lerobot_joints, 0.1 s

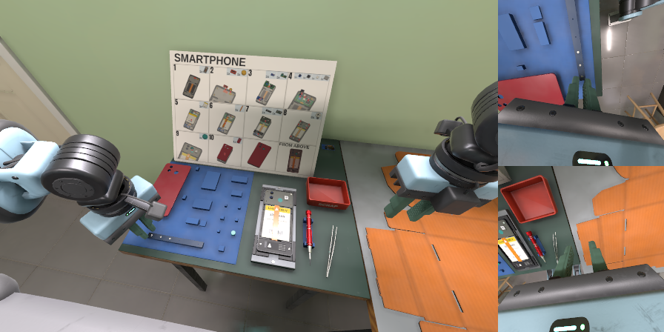R joints 149 55 -111 123 -78 82 66, 436 -242 118, 0 0 -100, -1 -100 0, 30. L joints 122 66 -97 138 83 -85 139, 363 262 30, 0 0 -100, -92 39 0, 9. Torso joints 308. Base. Head 9 49. Camera 222 12 442, 65 10 -75, 15 -99 0
{"right_j1.pos": 148.9, "right_j2.pos": 54.6, "right_j3.pos": -111.1, "right_j4.pos": 123.2, "right_j5.pos": -78.0, "right_j6.pos": 82.1, "right_j7.pos": 66.0, "right_grip.pos": 27, "left_j1.pos": 121.7, "left_j2.pos": 66.2, "left_j3.pos": -96.9, "left_j4.pos": 138.4, "left_j5.pos": 83.0, "left_j6.pos": -84.7, "left_j7.pos": 139.5, "left_grip.pos": 8, "t1.pos": 307.5, "forward.pos": 0.0, "left.pos": 0.0, "turn_left.pos": 0.0, "pan.pos": 8.7, "tilt.pos": 48.6}

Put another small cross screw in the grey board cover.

{"right_j1.pos": 148.9, "right_j2.pos": 54.6, "right_j3.pos": -111.1, "right_j4.pos": 123.2, "right_j5.pos": -78.0, "right_j6.pos": 82.0, "right_j7.pos": 66.0, "right_grip.pos": 27, "left_j1.pos": 121.0, "left_j2.pos": 66.1, "left_j3.pos": -97.2, "left_j4.pos": 138.3, "left_j5.pos": 82.2, "left_j6.pos": -84.3, "left_j7.pos": 139.6, "left_grip.pos": 9, "t1.pos": 307.5, "forward.pos": -0.1, "left.pos": 0.0, "turn_left.pos": 0.0, "pan.pos": 8.8, "tilt.pos": 48.6}
